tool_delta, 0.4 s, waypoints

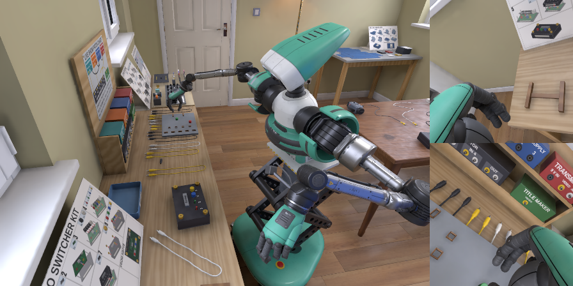R -240 712 1498, -1 100 0, -98 -1 -18, 21, tips 15 29 124, 23 65 125, 6 65 125, -10 40 66, -21 39 59. L 149 600 421, -1 100 -1, 71 1 70, 25, tips 15 -27 125, 24 -67 126, 6 -67 126, -10 -41 66, -21 -39 60. Base. Camera 805, 0 54 84, 100 -1 0

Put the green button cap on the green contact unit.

R483498541500500500499t500500500i500499500m501500499r500500500l500500500 L501499501500501501501t500500500m499499499r500500500l500500500 B500500500
